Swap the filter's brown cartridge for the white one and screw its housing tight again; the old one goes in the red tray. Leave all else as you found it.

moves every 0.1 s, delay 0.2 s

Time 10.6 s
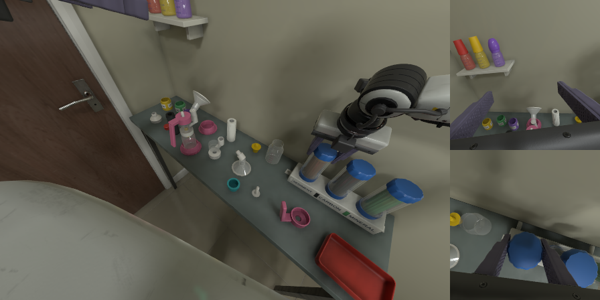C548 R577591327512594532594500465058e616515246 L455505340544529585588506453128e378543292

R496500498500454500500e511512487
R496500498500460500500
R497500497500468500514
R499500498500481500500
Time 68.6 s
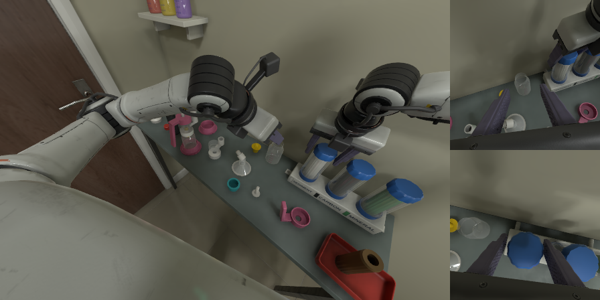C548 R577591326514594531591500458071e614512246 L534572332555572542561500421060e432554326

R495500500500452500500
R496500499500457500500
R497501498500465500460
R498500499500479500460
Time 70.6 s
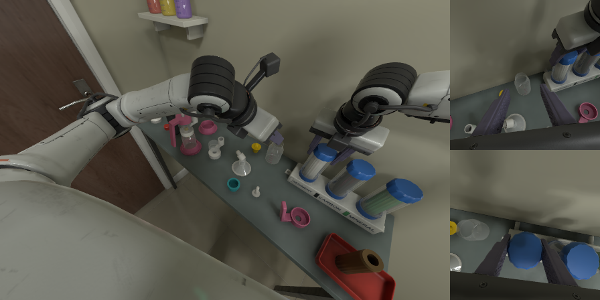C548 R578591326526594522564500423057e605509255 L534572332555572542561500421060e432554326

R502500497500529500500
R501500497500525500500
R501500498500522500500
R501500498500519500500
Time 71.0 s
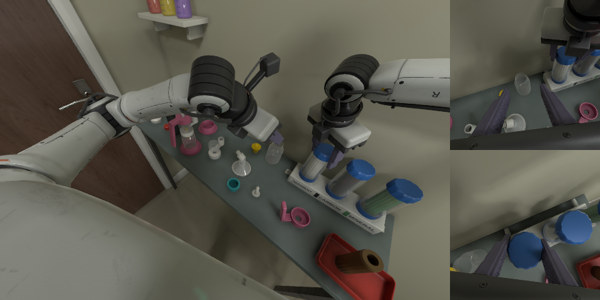C548 R579591324533594507519500402057e599510261 L534572332555572542561500421060e432554326

R500500498500519500500
R500500498500516500500
hold
hold
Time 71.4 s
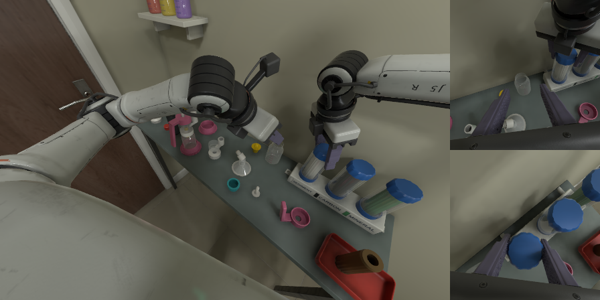C548 R579591324534594498494500400059e596510264 L534572332555572542561500421060e432554326

R500500500500503500515
hold
hold
hold
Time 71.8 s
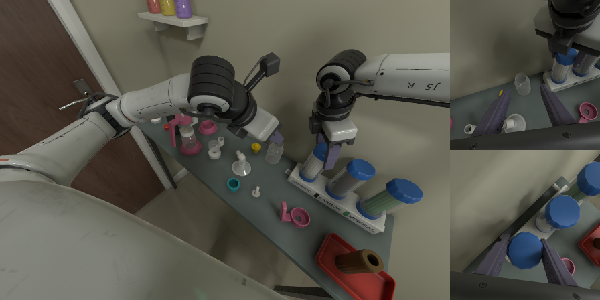C548 R579591323534594497491500400066e596511264 L534572332555572542561500421060e432554326

hold
R500490500
R500476500
R499466499
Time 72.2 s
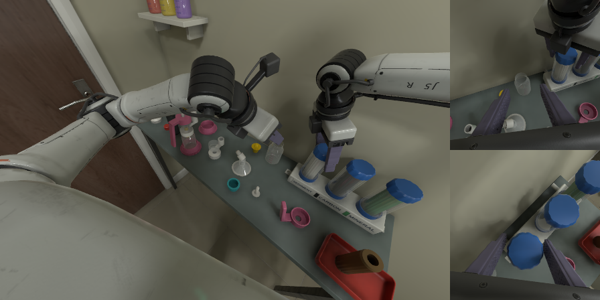C548 R579590323534594496489500401074e595510264 L534572332555572542561500421060e432554326

R499462499500499500500
R498469495500491499500
R494481489500480499500
R492489486500474499500
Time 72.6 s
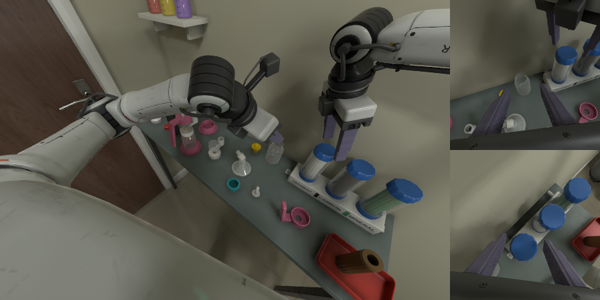C548 R578575322534594499495500400074e596503260 L534572332555572542561500421060e432554326

R492491485500473498500
R492491485500472498500
R492491485501472498500e516491478
R493491486501472498500e516492477
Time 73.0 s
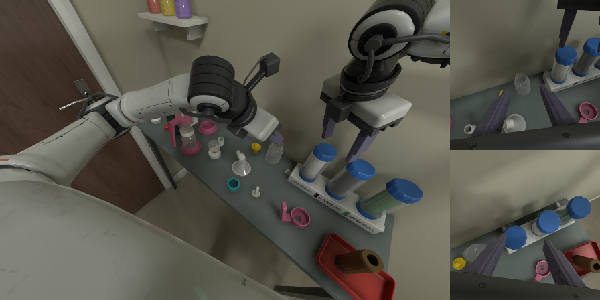C548 R575570316534593514536500407074e603499252 L534572332555572542561500421060e432554326

R494491487501472497500
R496490489503473496500
R497488490504473496500
R499487491506474496500
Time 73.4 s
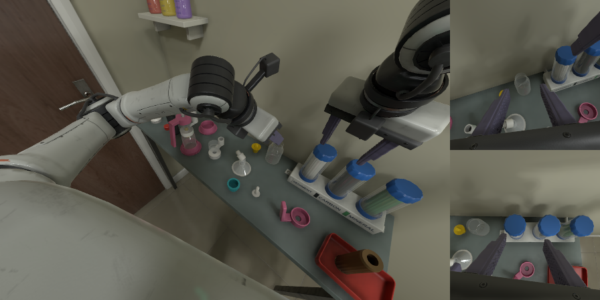C548 R572566310529590531572500431074e610497241 L534572332555572542561500421060e432554326

R502486494508475496500
R505486497509478496500
R506486500509481496500
R505488501509485497500
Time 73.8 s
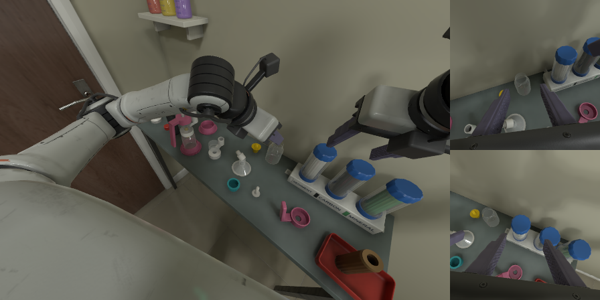C548 R573560307519584551593501463074e619500227 L534572332555572542561500421060e432554326

R504491501507489498500
R503495501504493498500
hold
hold
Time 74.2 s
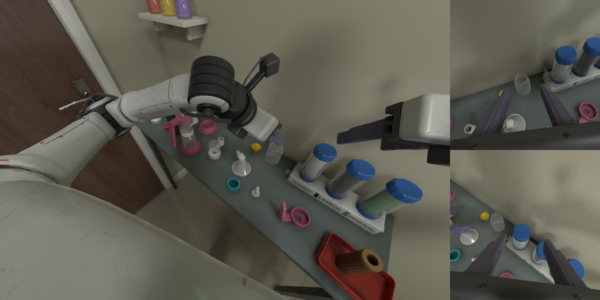C548 R575555308512577563598500481074e624505218 L534572332555572542561500421060e432554326

R500500500
hold
hold
hold
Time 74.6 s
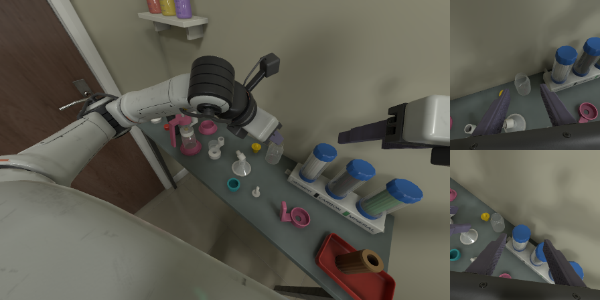C548 R575555308512577563598499481074e624505218 L534572332555572542561500421060e432554326

hold
hold
hold
hold
